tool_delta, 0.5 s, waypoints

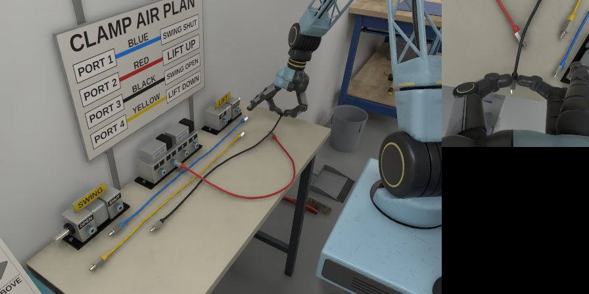R 218 672 1140, -17 98 -6, -94 -15 30, 7, tips 0 -18 158, 30 112 167, 0 12 160, -30 112 167. Camera 726, 0 58 81, 100 0 0

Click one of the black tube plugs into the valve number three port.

R535481482481525424493t500508495i500495503m500484491r500495503
